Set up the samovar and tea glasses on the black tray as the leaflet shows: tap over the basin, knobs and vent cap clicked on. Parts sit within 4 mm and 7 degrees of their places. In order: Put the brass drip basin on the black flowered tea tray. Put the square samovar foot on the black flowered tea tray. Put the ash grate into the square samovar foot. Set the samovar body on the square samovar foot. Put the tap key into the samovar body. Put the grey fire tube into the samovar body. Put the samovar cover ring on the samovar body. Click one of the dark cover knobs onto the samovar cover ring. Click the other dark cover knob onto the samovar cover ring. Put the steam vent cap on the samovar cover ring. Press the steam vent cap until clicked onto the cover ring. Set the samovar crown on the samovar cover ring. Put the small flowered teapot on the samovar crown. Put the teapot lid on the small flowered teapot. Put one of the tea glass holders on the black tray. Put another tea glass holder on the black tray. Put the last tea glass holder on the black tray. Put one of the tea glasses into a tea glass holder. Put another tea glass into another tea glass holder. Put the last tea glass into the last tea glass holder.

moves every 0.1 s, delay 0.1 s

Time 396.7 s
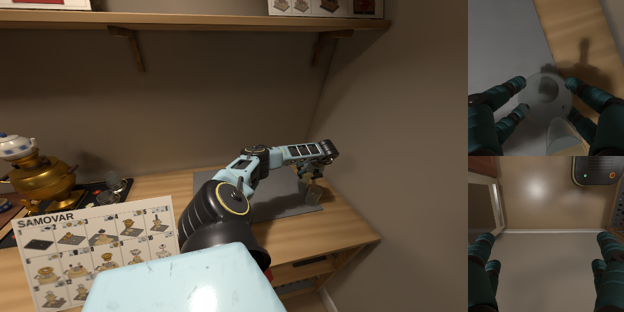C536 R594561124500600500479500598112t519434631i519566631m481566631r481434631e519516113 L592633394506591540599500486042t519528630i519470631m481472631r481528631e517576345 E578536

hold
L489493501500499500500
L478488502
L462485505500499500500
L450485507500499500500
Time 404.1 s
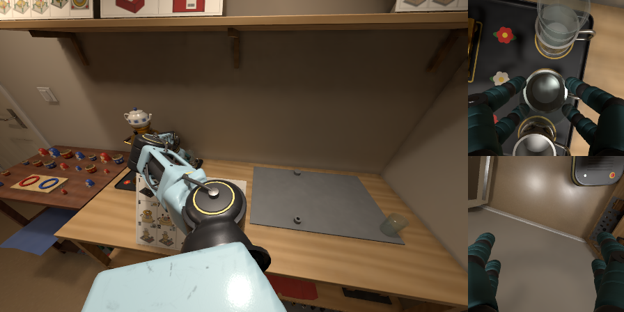C536 R595561124500600500479500598112t519434631i519566631m481566631r481434631e520516113 L426638421500593536600499502042t518529630i519470631m481472631r481528631e445560332 E578536

hold
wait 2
Lt500493499i500512498m500511498r500489498
Lt500501500i500500501m500500501r500499500
Lt500502500i500498500m500498500r500502500
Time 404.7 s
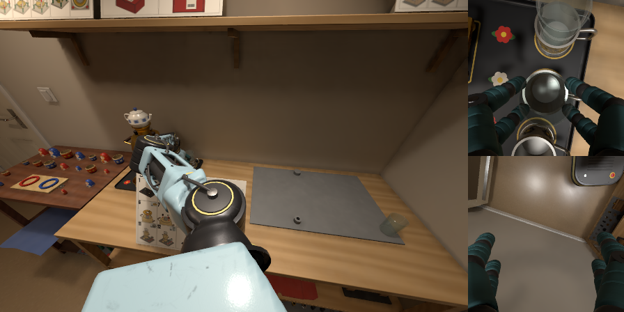C536 R595561124500600500479500598112t519434631i519566631m481566631r481434631e520516113 L426640421500593536600500502043t518529630i519470631m481471631r481528631e445561333 E578536

Lt500504500i500496500m500496500r500504500
Lt500509500i500491499m500491499r500510500
Lt500510501i500491500m500489500r500511500
Lt500506500i500495500m500493500r500508500
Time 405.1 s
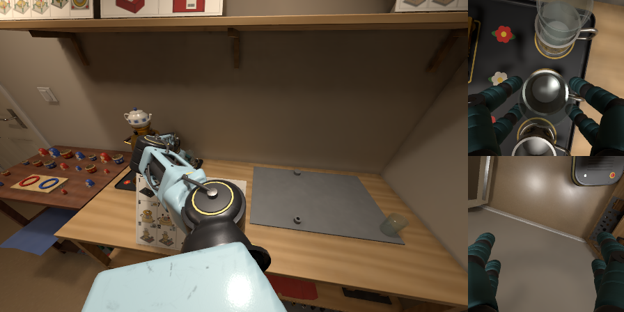C536 R595561124500600500479500598112t519434631i519566631m481566631r481434631e520516113 L426640421500593536600500502055t518535631i519464631m481466631r481534631e445561333 E578536

Lt500502500r500503500
L501493499
L501482499
L506472497
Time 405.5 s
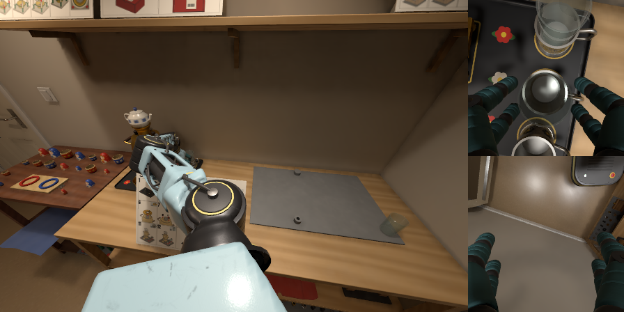C536 R595561124500600500479500598112t519434631i519566631m481566631r481434631e520516113 L426639421500593536600500502063t518539631i519461631m481461631r481539631e445560333 E578536

L516467494499500500500
L530469489498500500500e492465490
L545474484497500499500e495462489
L556481481496500499500e500463492
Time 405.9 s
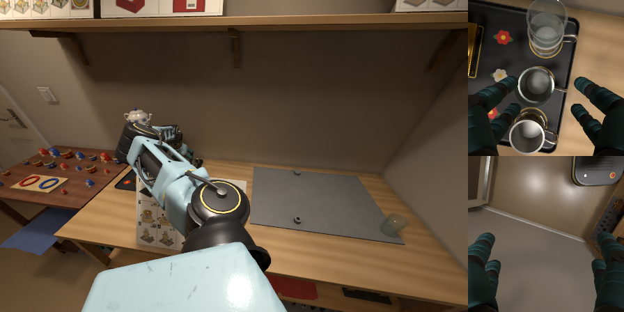C536 R595561124500600500479500598112t519434631i519566631m481566631r481434631e520516113 L432628419499594535600500503063t518539631i519461631m481461631r481539631e443550330 E578536

L562487479495500499500e506465496
L565491478495500499500e510469500
L566494477495500499500e513473503
L565496477495500500500e515477505
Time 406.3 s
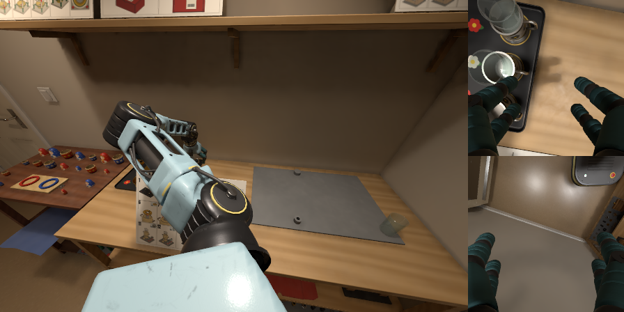C536 R595561124500600500479500598112t519434631i519566631m481566631r481434631e520516113 L453624413499595531600500503063t518539631i519461631m481461631r481539631e444538328 E578536

L565498477495500500500
L565499478495500499500
L565500478495500499500
L565501478495500499500
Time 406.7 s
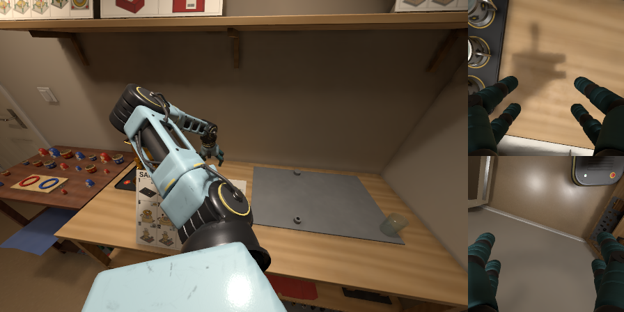C536 R595561124500600500479500598112t519434631i519566631m481566631r481434631e520516113 L475623405499597526600500503063t518539631i519461631m481461631r481539631e450530331 E578536

L565502477496500499500
L565501477496500499500e519501515
L564500477496500499500e518505515
L564498477496501499500e518508516
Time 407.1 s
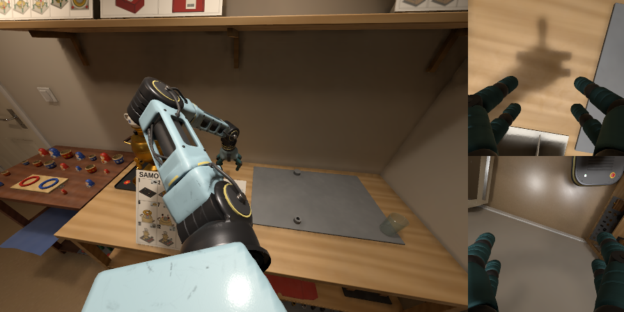C536 R595561124500600500479500598112t519434631i519566631m481566631r481434631e520516113 L497623398499598521600500503063t518539631i519461631m481461631r481539631e457528335 E578536

L563497476496501499500
L563495476496500499500
L562493475496500500500
L562492475497500500500
